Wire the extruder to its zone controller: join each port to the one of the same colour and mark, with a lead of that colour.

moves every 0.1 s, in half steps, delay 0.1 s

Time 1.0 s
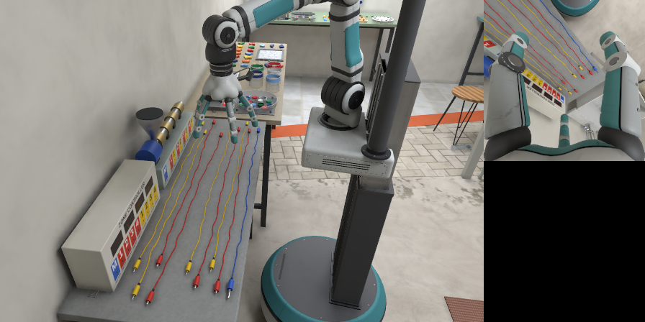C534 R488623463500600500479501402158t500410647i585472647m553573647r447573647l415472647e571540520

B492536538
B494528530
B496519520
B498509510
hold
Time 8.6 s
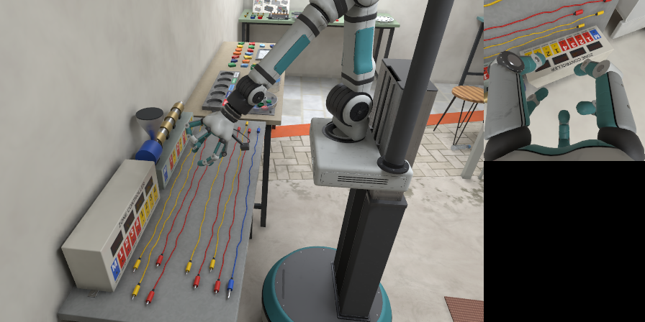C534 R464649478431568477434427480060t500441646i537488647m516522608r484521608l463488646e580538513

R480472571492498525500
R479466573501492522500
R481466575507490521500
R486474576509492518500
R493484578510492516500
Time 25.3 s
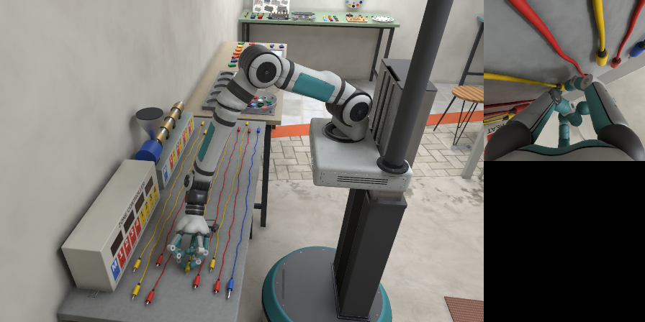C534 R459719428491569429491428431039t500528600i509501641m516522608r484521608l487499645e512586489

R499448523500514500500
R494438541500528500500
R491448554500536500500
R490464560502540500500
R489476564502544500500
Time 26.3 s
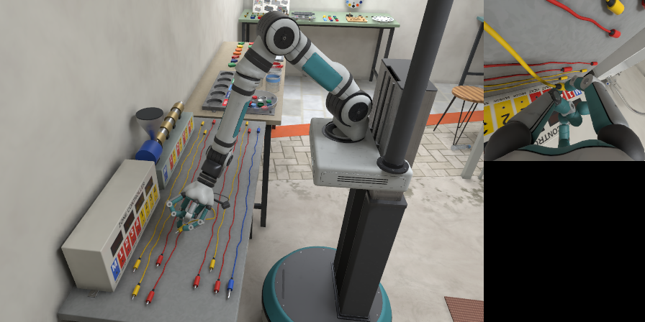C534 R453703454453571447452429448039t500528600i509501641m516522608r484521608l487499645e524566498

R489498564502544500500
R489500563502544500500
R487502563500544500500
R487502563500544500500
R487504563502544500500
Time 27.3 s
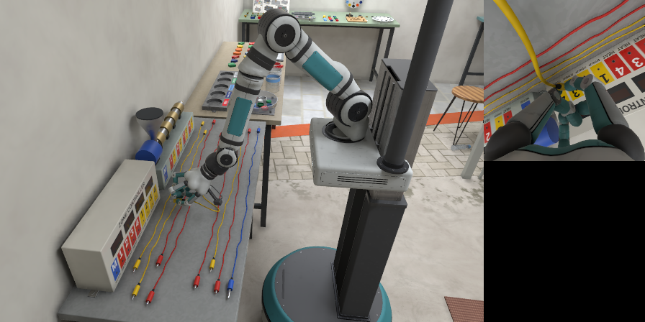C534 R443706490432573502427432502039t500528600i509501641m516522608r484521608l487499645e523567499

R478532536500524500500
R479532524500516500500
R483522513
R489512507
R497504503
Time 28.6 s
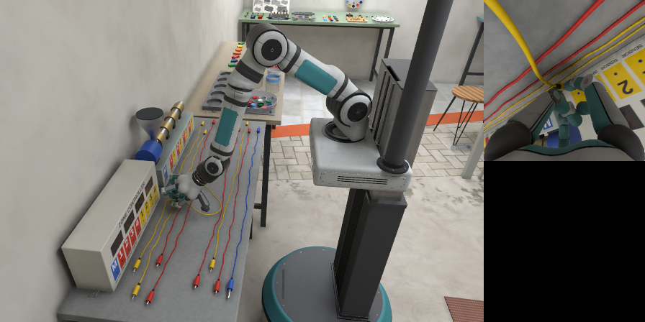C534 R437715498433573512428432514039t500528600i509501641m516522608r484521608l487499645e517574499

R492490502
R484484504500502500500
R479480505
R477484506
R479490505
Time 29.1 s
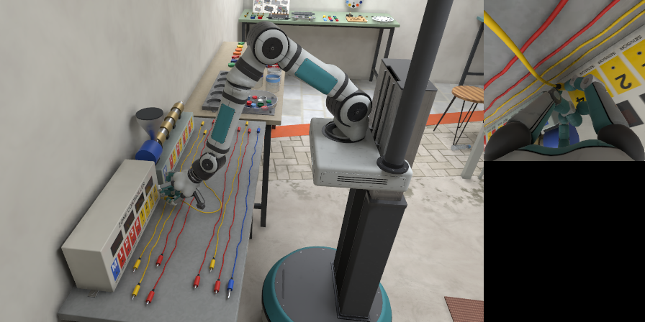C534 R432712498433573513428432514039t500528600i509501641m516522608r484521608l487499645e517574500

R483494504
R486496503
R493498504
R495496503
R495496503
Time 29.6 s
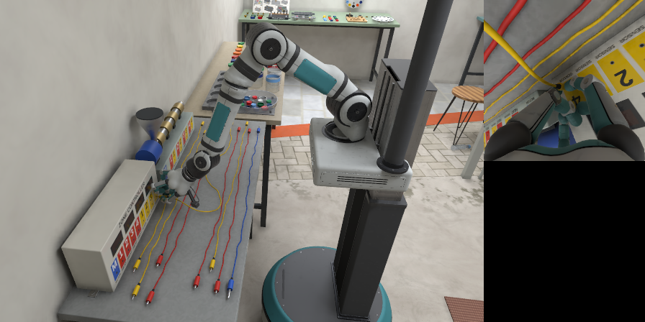C534 R429711499433573513428432514039t500528600i509501641m516522608r484521608l487499645e516574501

R494496501
hold
hold
hold
R497498503
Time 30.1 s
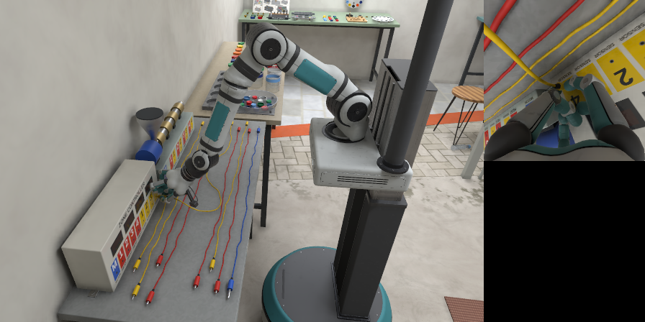C534 R428711499433574513428432514039t500528600i509499642m516522608r484521608l487498645e516575501

R493498504
R490496502
R488496503
R490496502
R488494503
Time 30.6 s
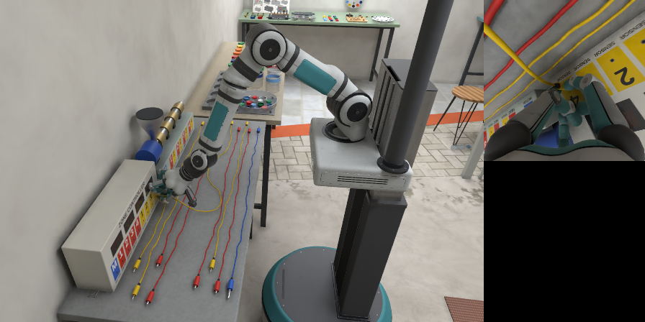C534 R427711499433574513428432514039t500528600i509498642m516522608r484521608l487497645e516575501

hold
R490496502
hold
hold
Ri510497500l490497500
hold
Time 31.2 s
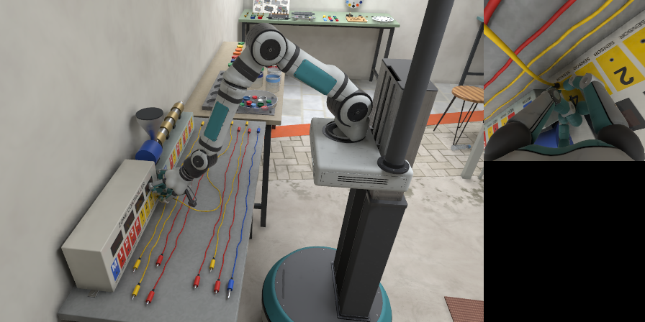C534 R426711499433573512428432514038t500528600i509498641m516521608r484521608l486496645e516575501

Ri510497500l490497500
Ri510497499m500501500l492497500
Ri509497500l498499500
Ri506498501l501500500
Ri503499501l503501501
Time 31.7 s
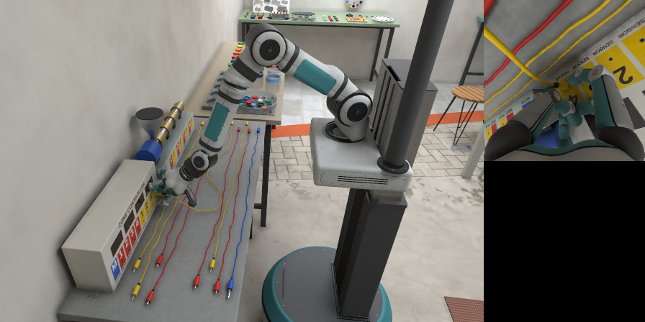C534 R426710499432572512429431513038t500528600i524493641m515520607r484521608l477493645e515575501

Ri500500501
hold
hold
R500498502501502498500
R509498502501500498500
R523500501502496500500
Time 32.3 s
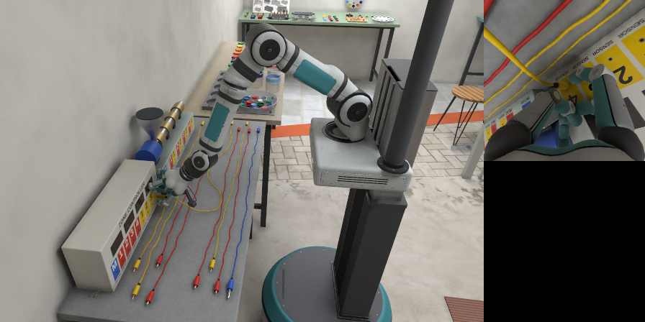C534 R426711499431572512429430513038t500528600i524493642m515521607r484521608l479493646e516575501

R533500500500494502500
R529500499500494502500i499500502
R518498500500496502500i498500503
Ri497500503l500500501
R504498501i498500503
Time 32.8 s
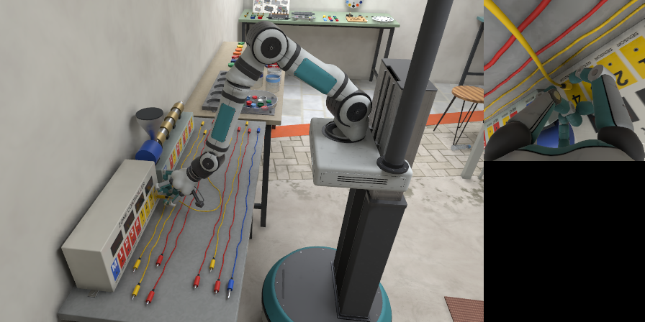C534 R432711499430571509430429509038t500528600i523493644m516521607r484521608l479493646e517574501

hold
hold
Ri490503500l510503500
hold
Ri490503500l510503499
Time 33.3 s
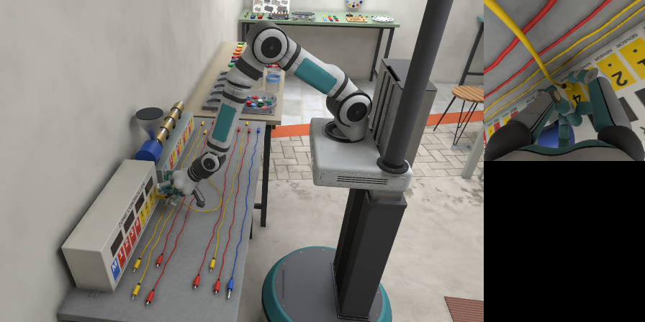C534 R432711499430571509430429509038t500528600i518494647m516521607r484521608l482494647e517574501

Ri488504497l511504496
hold
Ri492503497l507502497
Ri487504494l512503495
R500498502i484504491l514503494
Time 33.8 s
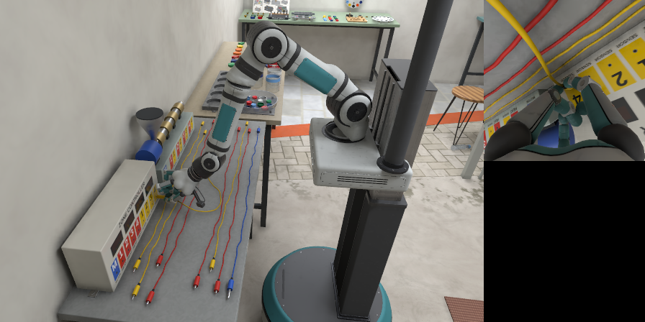C534 R432711499430571509430429509038t500528600i510497647m516521607r484521608l490498646e517574501

Ri482504489l516502493
Ri479504486l519502489
Rl521502486
Ri479503486l521501487
hold
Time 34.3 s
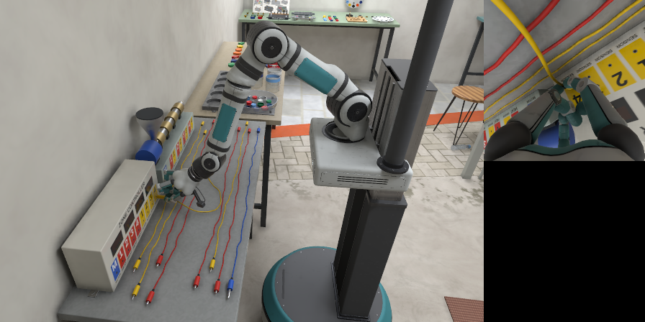C534 R432711499430571509430429509038t500528600i509498647m516521607r484521608l492498647e517574501

R495496503
R489496505
R483494504
R477494506
R471494507i491507493l505507495
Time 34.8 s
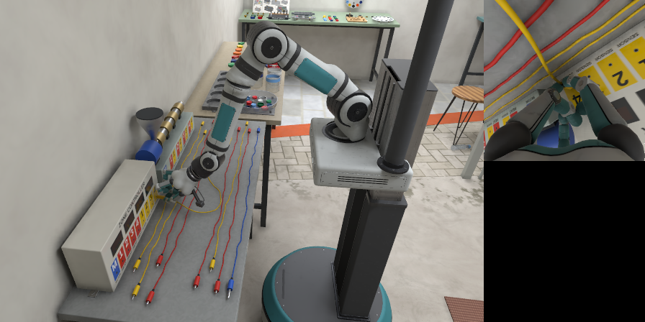C534 R431711499431571509429430509038t500528600i509494648m516521607r484521608l492493648e517574502

R467494506i487512490l504513494
R467496506i486514489l505518493
R467494508l511520489
R467494508l515521487
Rl515520487
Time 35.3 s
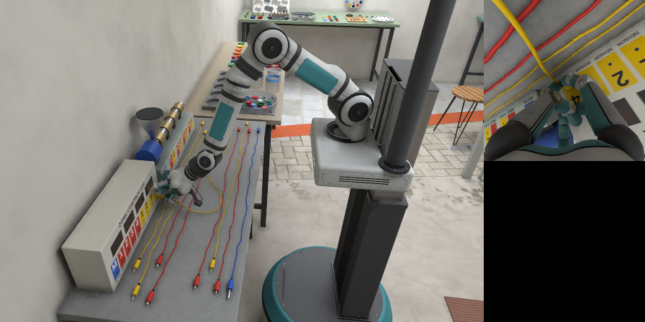C534 R429710499432572509428431509038t500528600i508495646m516522607r484521608l490495646e516574502

hold
hold
R479494505
R486494503
R497496503
R504494501
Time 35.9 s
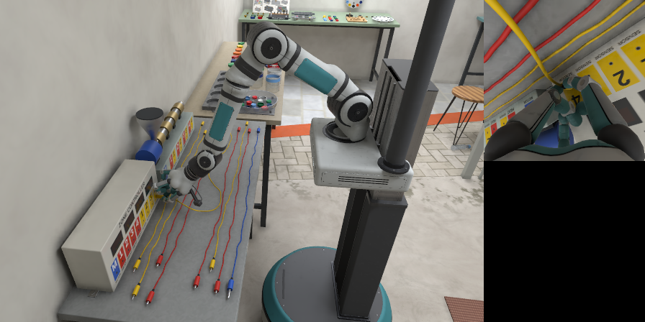C534 R430711499431572509429431509038t500528600i509498645m516522607r484521608l491499646e516574502

R506494501l507498498
R506494501i487507490l510490498
Ri487507490l513487497
R504498501i489508490l516489494
Rl516490492
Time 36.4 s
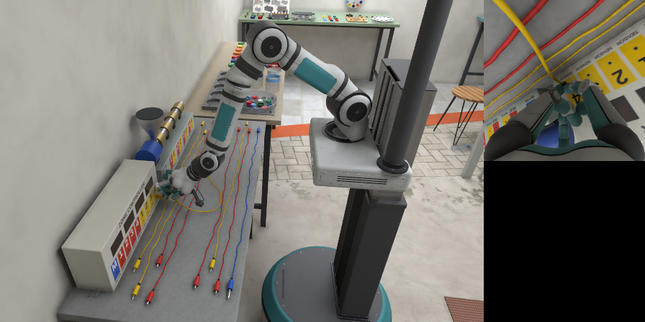C534 R431710499430571510430429509038t500528600i500508638m516522607r484521608l495497645e517573502

Rl514493491
Rl509493493
Rl505495495
Rl502498496
R502498501500500500500l502501497
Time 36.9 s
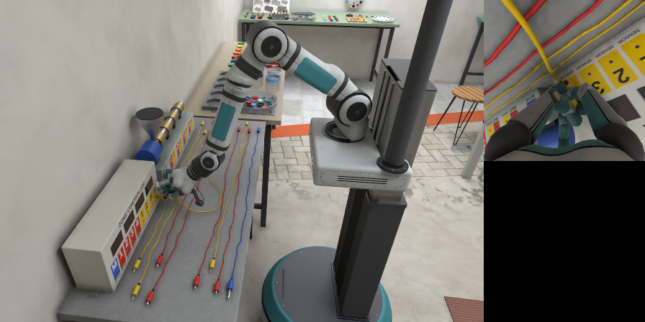C534 R431710499430570510430429509038t500528600i496511634m516522607r484521608l497496643e517573501

Rl502503498
Rl501506499
Rl500509501
Rl502510500
Rl501505501
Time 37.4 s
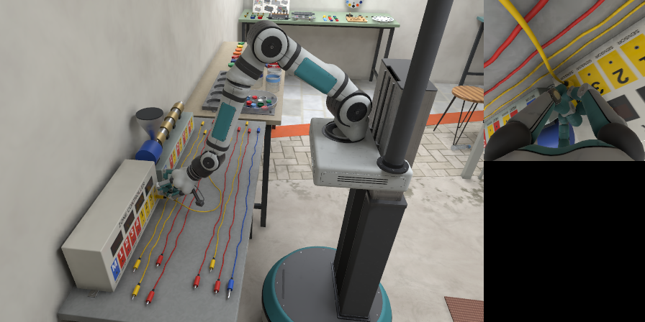C534 R431710499430570510430429509038t500528600i496512634m516522607r484521608l495502644e517573502

Ri509486511l491496501
Ri511485509l491494502
Rl491494501
Ri511492504l491496501
Ri512492504
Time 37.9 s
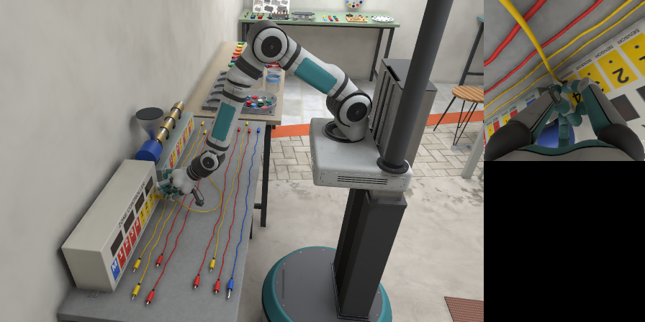C534 R431710500430570510430429509038t500528600i505501640m516522607r484521608l486496646e517573502

Ri512490505
Ri514487506
Ri518485509
Ri518485509
Ri514494506
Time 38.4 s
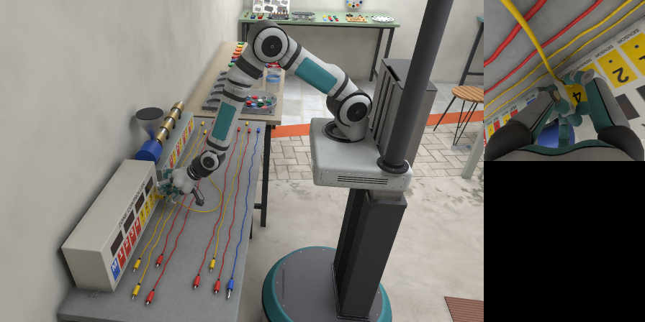C534 R431710499430571510430429509038t500528600i522486648m516522607r484521608l481494647e517573502

Ri501505500
Ri495508498
Ri493507497
R504494501i495504498
R514486499
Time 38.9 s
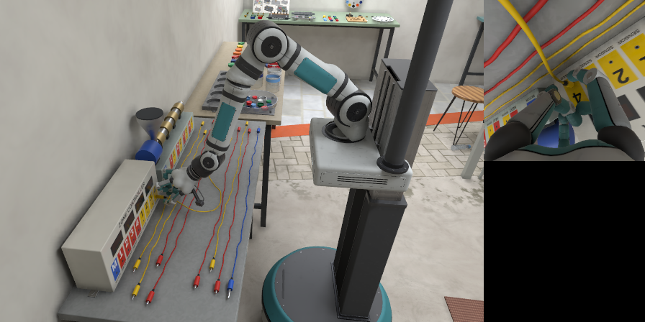C534 R431710499430570510430429509038t500528600i521492647m516522607r484521608l481494647e517573502

R524478490500494500500
R533470475500482500500
R532466461500470498500
R520474454500462498500
R506484449500458498500
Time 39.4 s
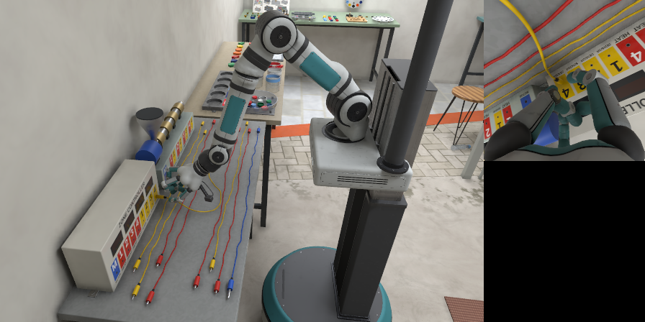C534 R438703491430571495429430495038t500528600i520493647m516522607r484521608l481494647e523566502

R498492449499456496500
R493496448499456496500
R491496447500456498500
R492496442500456498500
R491498440501456498500
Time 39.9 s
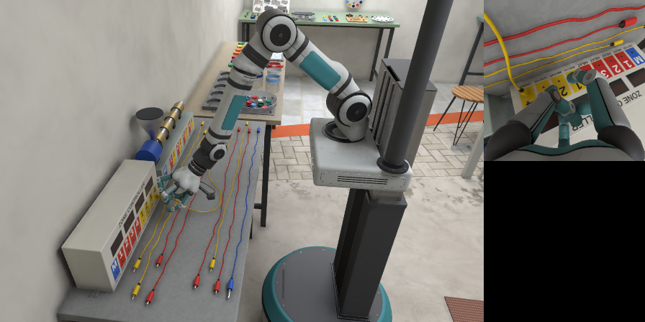C534 R436702475439573468435432466038t500528600i520493647m516522607r484521608l481494647e522567503

R491498438501456498500
R490496434501456498500
R489498431501456498500
R488498425501456498500
R489498420503456497500
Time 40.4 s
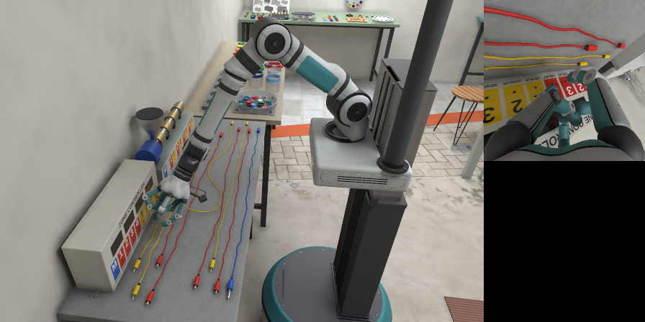C534 R433702455458575449453434441038t500528600i520493647m516522607r484521608l481494647e518573500

R489496412503456497500
R487498404503456497500
R484498401503458497500
R484498401504462499500
R488498410504468499500
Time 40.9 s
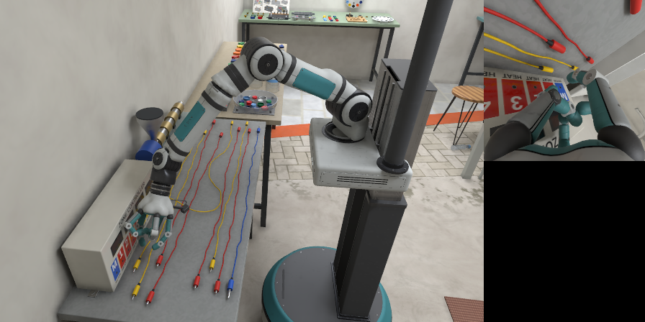C534 R429702428483578440479438425038t500528600i520493647m516522607r484521608l481494647e512585490

R491498422502474500500
R491496438502482501500
R493498454502488501500
R497496470500492500500
R500498484500494500500
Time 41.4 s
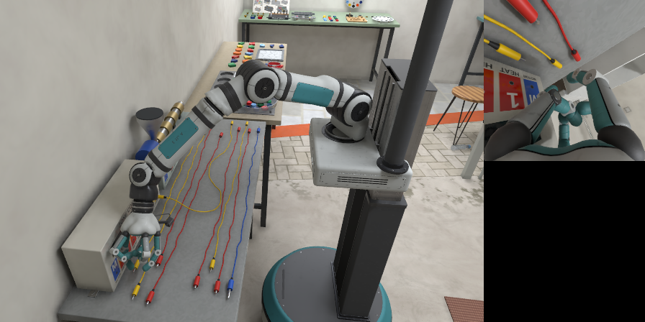C534 R427702411494580440491440420038t500528600i520493647m516522607r484521608l481494647e510596483

hold
R502498500
R500496502498500500500
hold
hold
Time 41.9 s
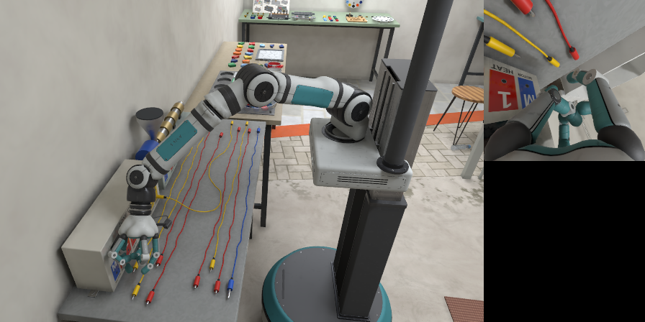C534 R426702410494580440492440421038t500528600i520493647m516522607r484521608l481494647e509597482

R502498501
R502506500498504500500
R501514498494506501500
R499528494488510503500
R496542493484516502500
R496550493484516502500
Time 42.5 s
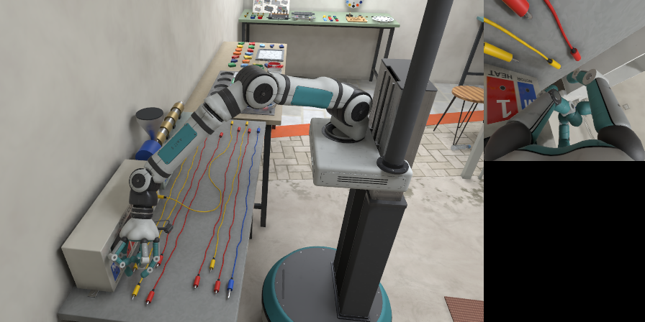C534 R426707409490576436488435425038t500528600i520493647m516522607r484521608l481494647e508601482

R496548493486514503500
R499538496491510504500
R502526500495506503500
R502512500498504500500
R500506500
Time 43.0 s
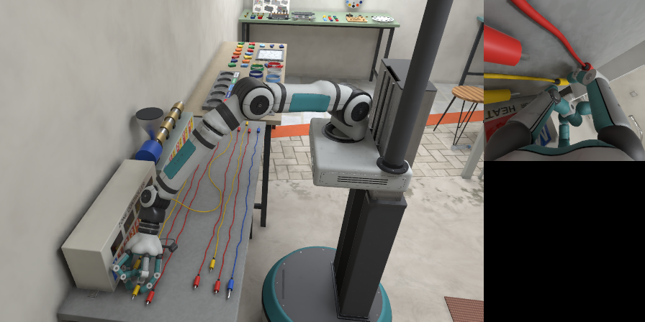C534 R424718407482569430483428433038t500528600i519494647m516522607r484521608l481494647e507607481

R502504501l500499500
Ri500498501l499497501
Ri500495501l498495501
Ri500494501l497494502
Ri489499499l511499499
Ri485502495l516503494
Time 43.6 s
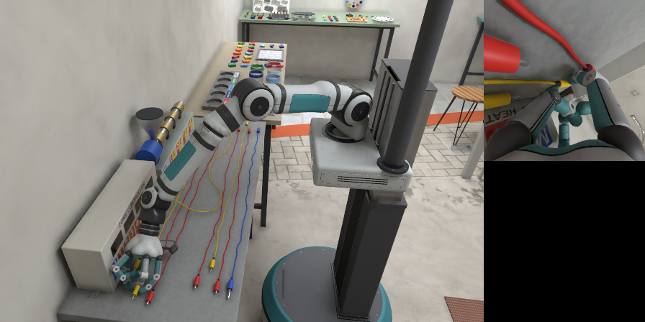C534 R424718407481569431482428433038t500528600i517495646m516522607r484521608l482495646e507608481

Rl515503494
Ri495499498l506499497
Ri495497499l506497498
Ri496496499
hold
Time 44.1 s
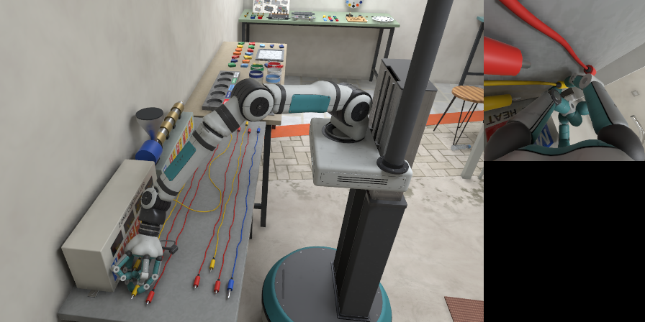C534 R424719407481570431482428433038t500528600i512496646m516522607r484521608l488496646e507608481

R502500501
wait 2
Ri481506487l519507486
hold
Rl518506487
Ri482502489l517501489
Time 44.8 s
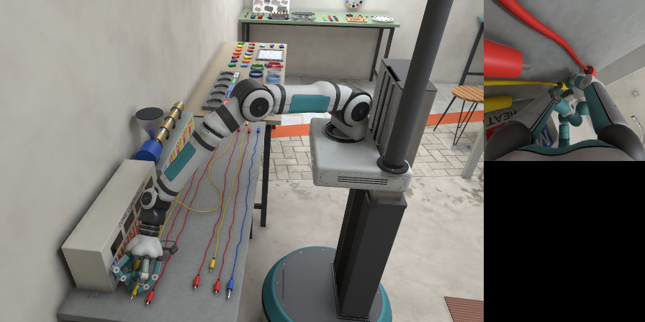C534 R424719407482570431482428433038t500528600i512500645m516522607r484521608l489500644e507608481

Rl517500490
Ri482500489
hold
hold
hold
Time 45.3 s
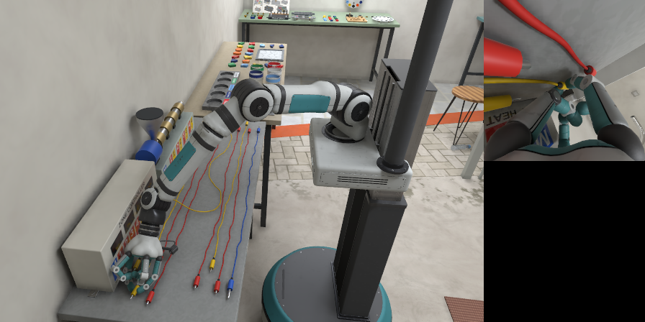C534 R424719407482570431482428433038t500528600i512499645m516522607r484521608l489499644e507608481

R503484503
R504468509498504500500
R509448527500514500500
R513436546500524500500
R518442566500532500500
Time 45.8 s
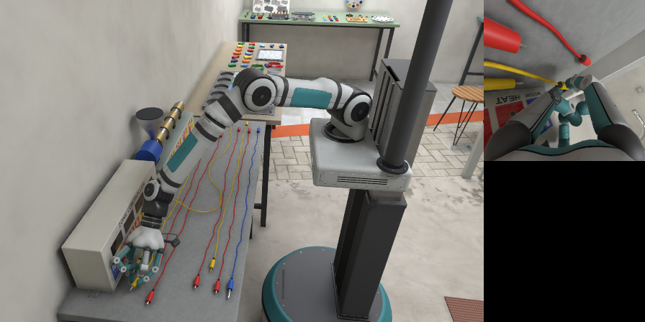C534 R425709413474569433475428435038t500528600i512499645m516522607r484521608l489498644e510595483

R522462579502540500500
R523476583502542500500
R522482581502542500500
R520488580501542498500
R519490578501540498500
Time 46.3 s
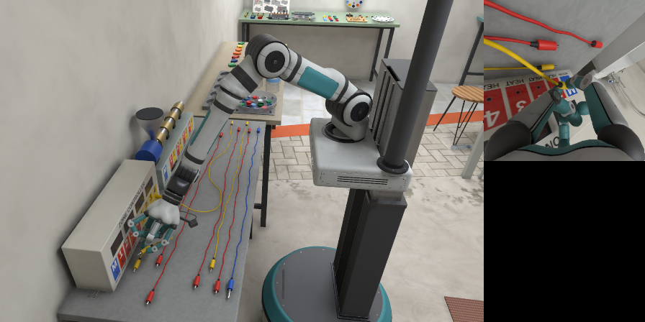C534 R430703435451570448452429449038t500528600i512500645m516522607r484521608l489498644e518577489

R521494575502540500500
R520496571502538500500
R518498572501538498500
R516500574500540498500
R519502576500542500500
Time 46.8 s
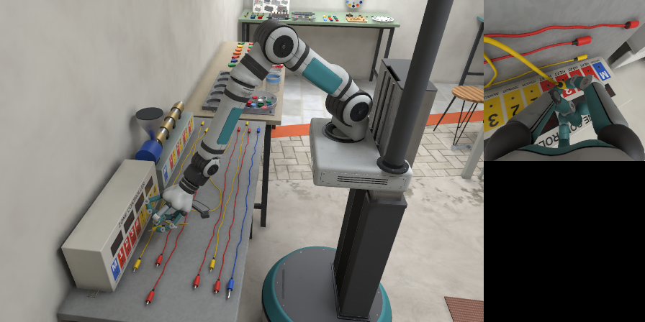C534 R434702454439572467436430467038t500528600i512500645m516522607r484521608l489498644e522570492

R520504580502542500500
R518506582502542500500
R518510580501542498500
R514516575500540498500
R508522566500536500500
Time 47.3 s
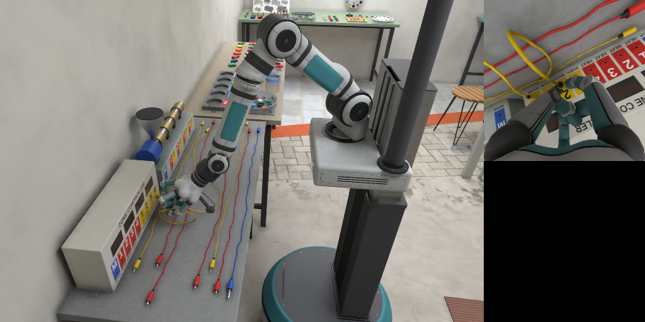C534 R439705478432573495427432496038t500528600i512500645m516522607r484521608l489498644e523568495

R499528556502530500500
R491532539502520500500
R487530524500512500500
R488522511
R493512504
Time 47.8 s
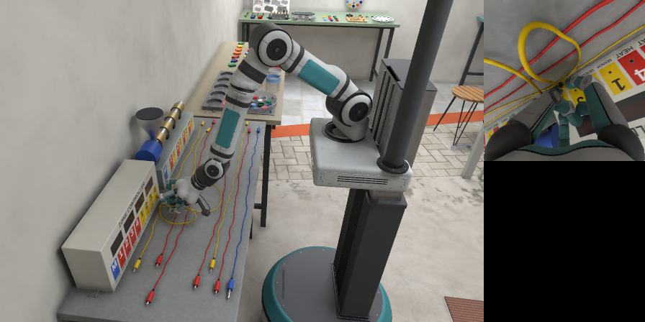C534 R436714487432573507427432508038t500528600i512500645m516522607r484521608l489497644e518574495

hold
hold
hold
hold
hold
R499494502500498502500
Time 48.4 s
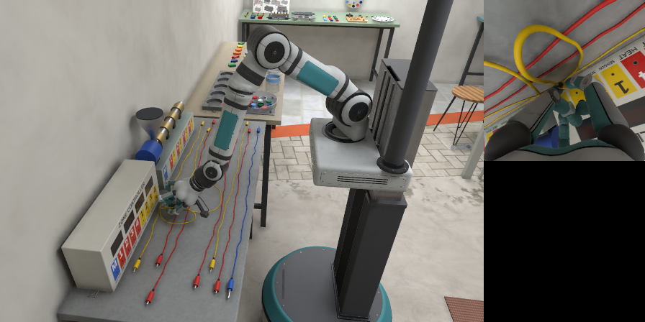C534 R436714487432573507427432508038t500528600i512500645m516522607r484521608l489498644e517575495

R493490504501496504500
R485484506499494504500
R479480507499492504500
R477484508501492504500
R479490505
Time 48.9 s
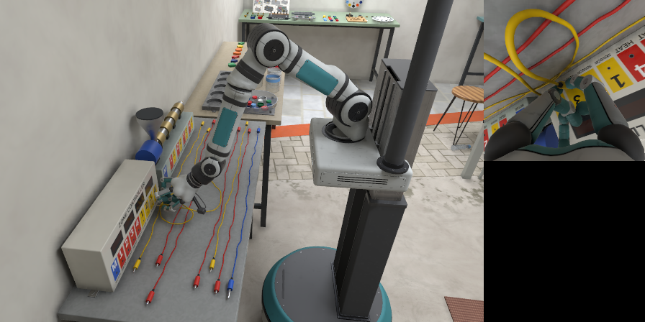C534 R431711488430571504429429504038t500528600i512500645m516522607r484521608l489497644e517574497

R482496502
R486498503
R491498504
R493496504
R495496503
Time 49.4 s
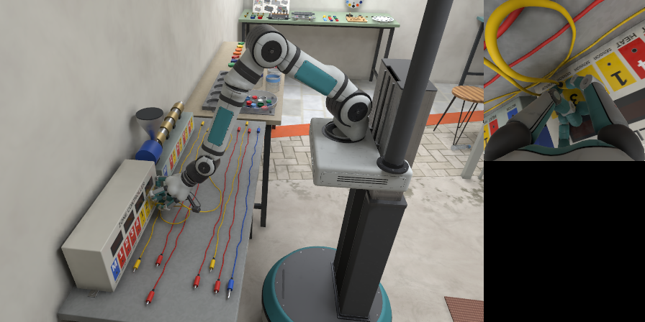C534 R427711489429571503429429503038t500528600i512499645m516522607r484521608l490496644e516575498

R494496501
hold
hold
hold
R497496503
R493496504
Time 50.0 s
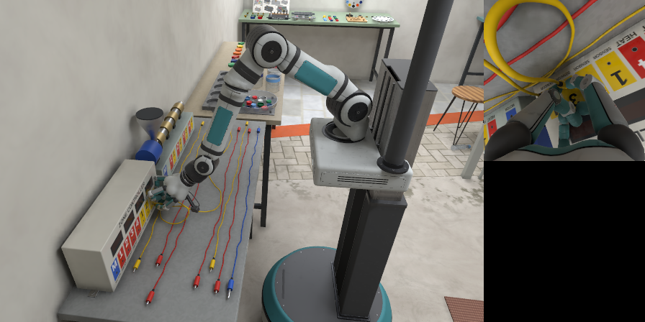C534 R426710489430571503429430503038t500528600i512499645m516522607r484521608l490495644e516575498

R488496503499500502500
R484494504
R488496503500500502500
R490494502
R490496502
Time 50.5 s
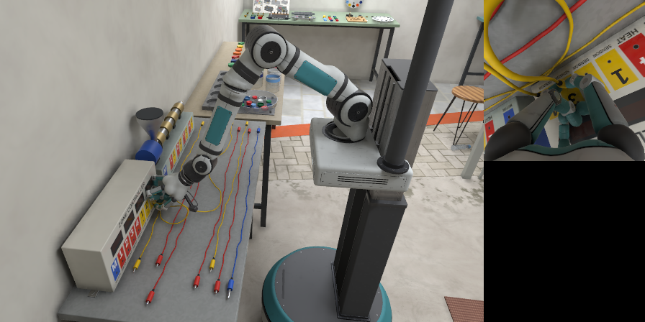C534 R425710489429571503429429503038t500528600i512498645m516522607r484521608l490494644e516576498

hold
hold
hold
Ri510497500l490497500
hold
Ri510497500l490497500
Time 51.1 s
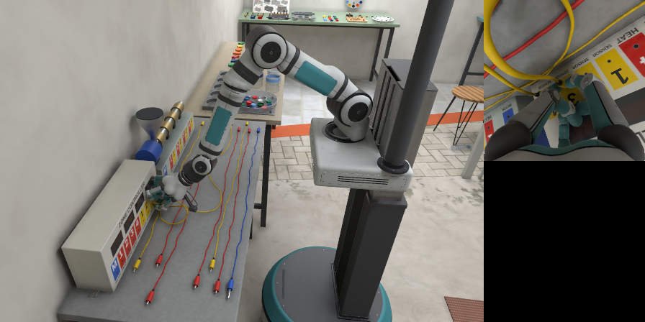C534 R424710489429570504430429503038t500528600i516496644m516522607r484521608l487492643e516576498

Ri510497499l490497499
Ri506498499l490498499
Ri502499500l489498500
Rl484497504
Rl479495508
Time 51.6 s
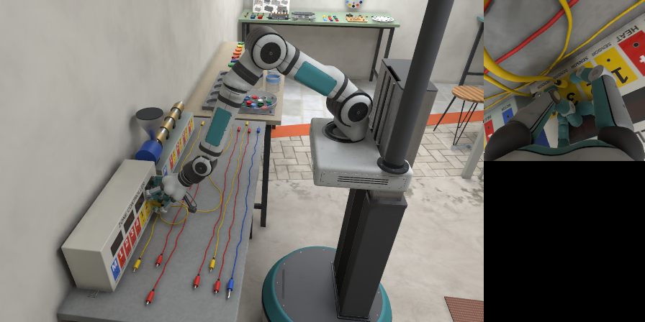C534 R424710489428569504431428504038t500528600i525494644m516522607r483520608l483491639e515576498

Rl481497508
Rl484498507
Rl487500506
Rl490502505
Rl493503505
